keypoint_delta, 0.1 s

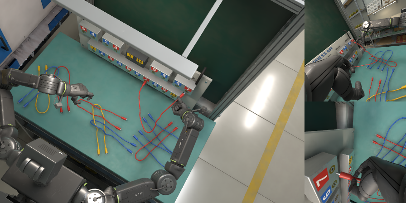R 308 1447 607, -40 5 91, 6 100 -3, 0, tips 15 31 90, 16 44 92, 6 38 53, -8 36 47, -18 35 42. L -128 1355 529, 21 97 -14, -92 14 -37, 14, tips 15 -20 91, 15 -58 91, 5 -37 62, -9 -34 55, -18 -33 50. Base. Camera 1710, 12 92 37, 99 -13 0

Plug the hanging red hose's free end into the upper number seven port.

R505504503t503522486i505479482m500500500r500500500l501499501 L500500500496501498504499501t500501501i500499500m500500500r500500500l501500500
